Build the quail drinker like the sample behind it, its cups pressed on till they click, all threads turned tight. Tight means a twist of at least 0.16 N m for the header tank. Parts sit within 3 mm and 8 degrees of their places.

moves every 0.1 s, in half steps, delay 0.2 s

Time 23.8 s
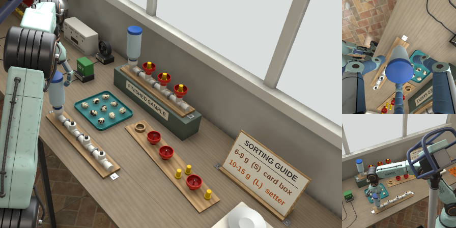C540 R418684502500600500565500576069t500457646i537521647m463521647e433607417

R500500500500396500500
R500500500500396500500
R500500500500396500500
R500500500500398498500
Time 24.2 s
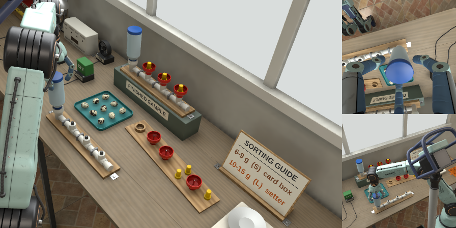C540 R418684502500600500493500600069t500457646i537521647m463521647e433607417

R500500500500398498500
R500500500500398500500
R500500500500396500500
R500500500500396500500
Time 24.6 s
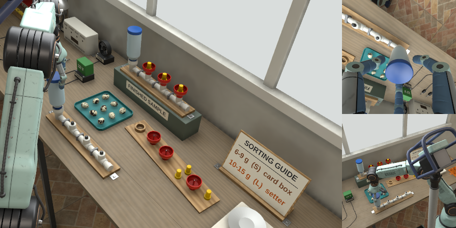C540 R418684502500600500425500566069t500457646i537521647m463521647e433607417

R500500500500398500500
R500502500500398500500
R500500500500398498500
R500500500500398498500
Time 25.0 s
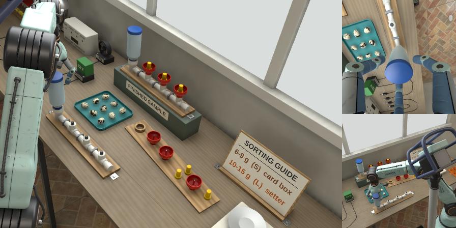C540 R418684502500600500400500493069t500457646i537521647m463521647e433607417

R500500500500396500500
R500500500500396500500
R500500500500400500500t500505500i496497500m505497500
R500500500500422500500
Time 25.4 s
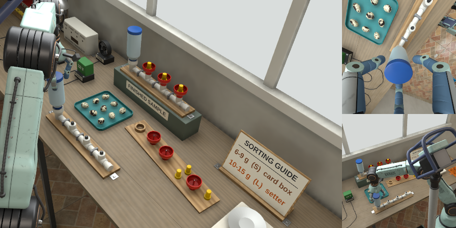C540 R418685502500600500434500425069t500457646i537521647m463521647e433607417

R500500500500450500500t500505500i495497500
R500500500500474500500t500505500i495497500m505497500
Rt500505500i495497500m505497500
Rt500505500i495497500m505497500
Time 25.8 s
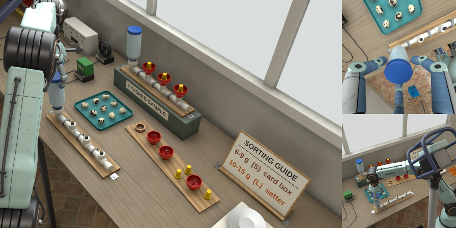C540 R418684502500600500479500402059t500463647i533519647m468519647e433607417

Rt500499500i495497500m501499500
Rt500503499i495498498m505497498
Rt500509497i490495496m511493496
Rt500514496i485492494m517490494
Ri485491494m517490494
R500500500500524500500
R500500500500566500500
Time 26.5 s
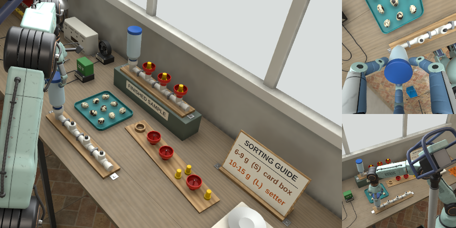C540 R418685502500600500480500402051t500466646i528516646m471517647e433607417

R500500500500596500500m515490494
R502500500500604500500
R502500500500606500500
R502500500500606500500
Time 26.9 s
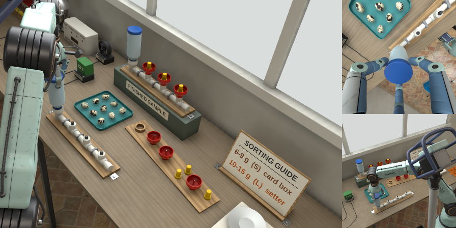C540 R418685502500600500441500419050t500466646i529516646m472517647e433607417

R502500500500608500500
R502500500500608500500
R502500500500606502500
R502500500500606502500
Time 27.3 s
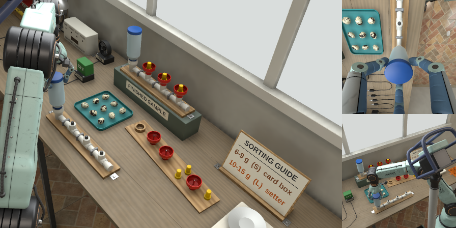C540 R418685502500600500401500487050t500467646i529516646m472517647e433607417

R502500498500606500500
R500500498500606500500
R500500498500606500500m515488494
R502500498500606502500
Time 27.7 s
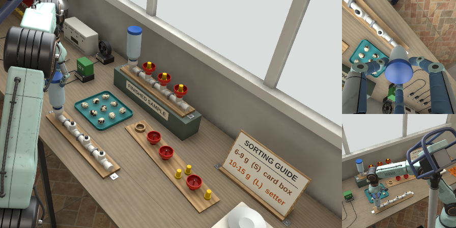C540 R418685502500600500422500563050t500467646i529516646m472517647e433607417

R502500498500606502500
R500500498500606500500
R500500498500606500500
R500500498500608502500
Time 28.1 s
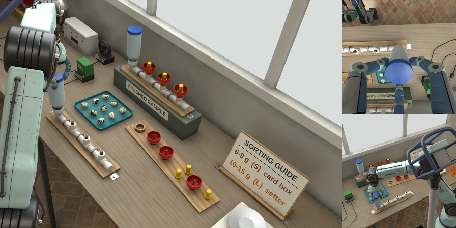C540 R418685502500600500491500600050t500467646i529516646m472517647e433607418

R500500498500608502500
R500500498500606500500
R500500498500606500500
R500500498500606500500
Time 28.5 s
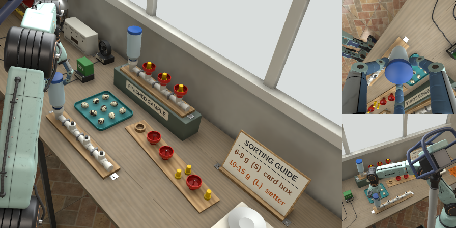C540 R418685502500600500566500575050t500467646i529516646m472517647e433607418

R500500500500592500500i483492494m513487494
R500500500500566500500
R500500500502538500500i481495494m511486494
R500498500502518500500i480497494m510484494
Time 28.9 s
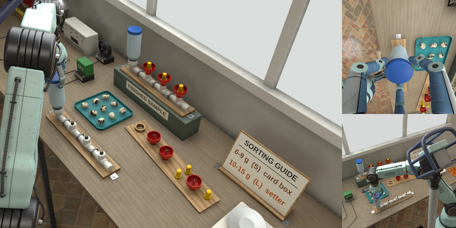C540 R418685502500600500600500509050t500466646i530514646m474518647e433607418

Ri479499494m508481494
hold
Ri479500494m507480494
R500500500500502500500t500506499i490498498m506492498
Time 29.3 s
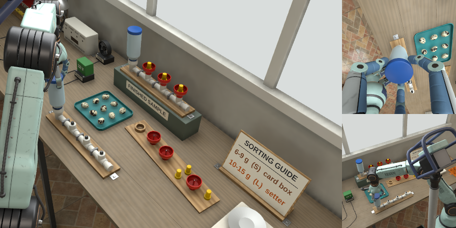C540 R418685502500600500600500493050t500466646i531513646m475520646e433607417

R500500500500500500500t500501500i501499500m501500500
R498500500500498500500t500498500i503500500m498501500
R498500500500496500500t500496500i504502500m496502500
R500490500t500492500i506505500m490503500
R502472500500506500500t500494500i505506500m490501500
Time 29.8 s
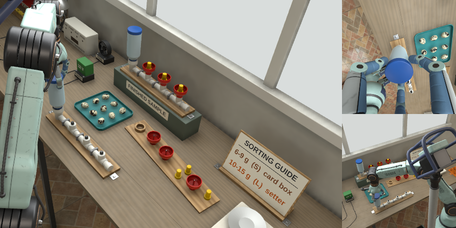C540 R418685502500600500600500495055t500464647i533514647m474522647e433607417

R517458497506506501500t500498500i501505500m494499500
R543450489516498503500m498498500
R573454478528486501500m500498500
R599466471541472497500
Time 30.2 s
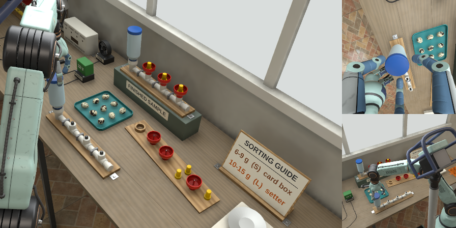C540 R421679501499600504600501494068t500458647i537519647m465522647e434605415

R610480467553456487500
R612492465562440470500
R612498465557432453500
R611500469545432441500
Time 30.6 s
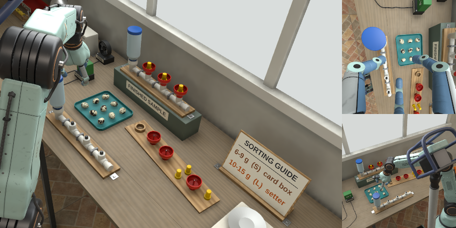C540 R442672496500593537598493520067t500459647i536520647m465521647e442594392

R610502473526436434500
R610506473502440429500
R610516475488444429500
R610528477483448434500
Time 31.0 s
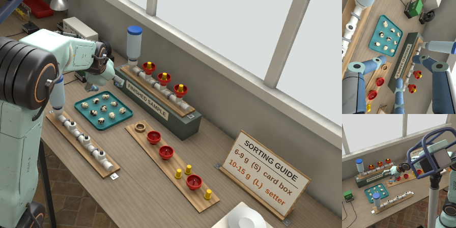C540 R467672489511577563563446555067t500459647i536520647m465521647e444589373

R605548478477454445500
R597566481469462460500
R584582486457472480500
R571594490443480500500
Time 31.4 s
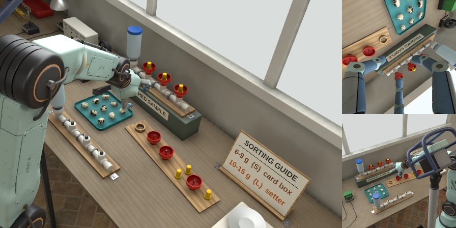C540 R490680483522578558511439578067t500459647i536520647m465521647e445589375

R558596494437486513500
R549592497437492521500
R537574498447496523500
R522548500462498518500
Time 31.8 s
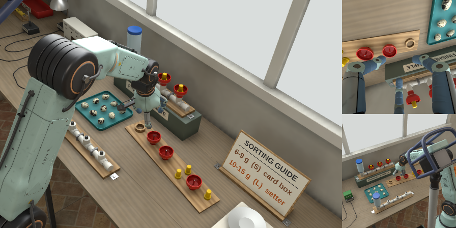C540 R504700480512596524498476597067t500459647i536520647m465521647e457598394

R511524498478500510500
R502510498
R500502500
hold
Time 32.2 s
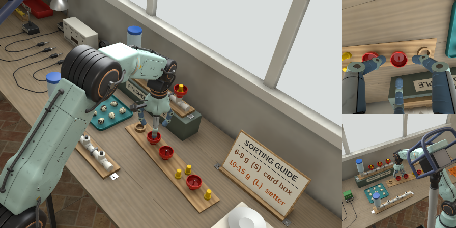C540 R508709479500600500498500600067t500459647i536520647m465521647e467612410

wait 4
R500502500
hold
hold
hold
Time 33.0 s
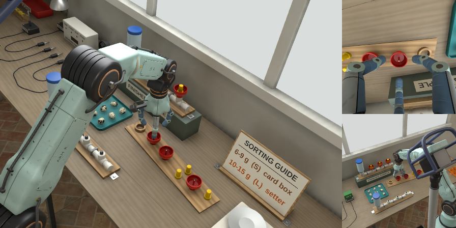C540 R508710479500600500498500600067t500459647i536520647m465521647e467612411

R504516501
R506534501
R504546503
R502546502t500505500i495498500m504497500
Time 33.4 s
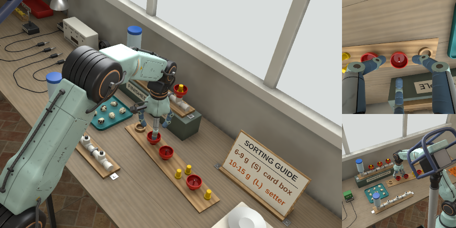C540 R509712479500600500498500600067t500459647i536520647m465521647e468612411

R502532500
R500518500t500506500i495498500m504497500
R500508500t500506500i495498500m505497500
Rt500506500i495497500
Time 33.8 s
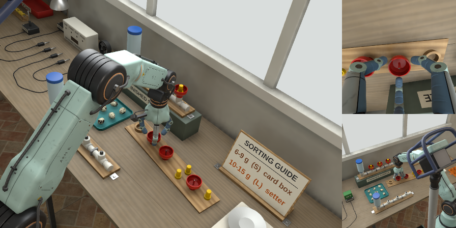C540 R509720479500600500498500600059t500463647i533519647m468519647e470616414

Rt500506500i496497500m505497500
Rt500501500i500499500m505497500
Rt500509497i489493496m511494496
Rt500518493i477487490m521488490
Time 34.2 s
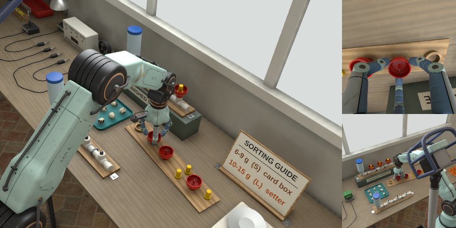C540 R509721479500600500498500600050t500468647i529517647m471517647e470616414

R500496500t500526489i469483484m529483484
R500480500
R496458501t500524489
R478434500500498500500t500523490
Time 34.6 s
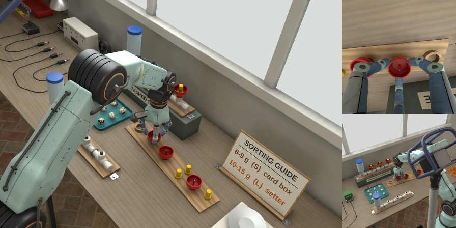C540 R509720479500600500498500600045t500470646i528516646m474516646e470616414

R457416502
R428418504500496500500
R403430507500494502500
R387452506500488502500
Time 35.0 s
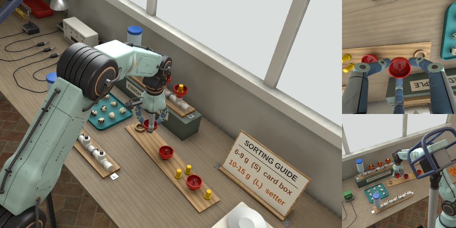C540 R502705480500600500497500600045t500471646i527516646m474516646e465610410

R379472509500484500500
R377490509498482500500
R375498508498480502500
R375506508500480502500
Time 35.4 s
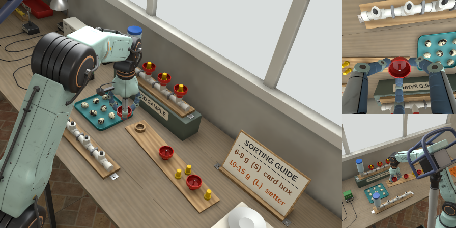C540 R478696482501600500487500599045t500471646i527516646m474516646e455602404

R377510509502484502500
R385512508500488502500
R399514506500492502500
R428512505500494502500
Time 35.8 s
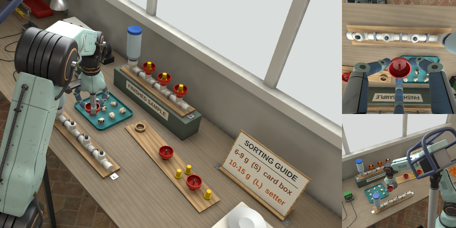C540 R450697484501600500474500597045t500471646i527516646m474516646e446600404

R457508502
R482504501
R496502499
hold
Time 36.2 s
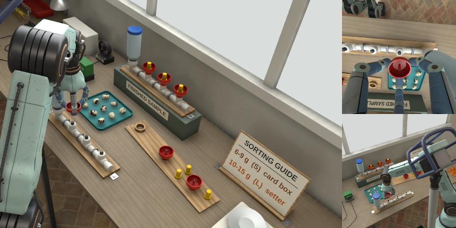C540 R436699485501600500471500596045t500471646i527516646m474516646e442600406

hold
hold
R497516495t500528486i464480477m534479478
R494532491t500529485i462479476m536478477
R495536491t500530485i462479475m536478476
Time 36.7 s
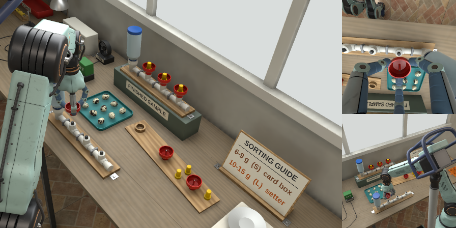C540 R436699485500600500471500596045t500471646i527516646m474516646e442600406

R497534493
R498530498
R500528500
R500524500
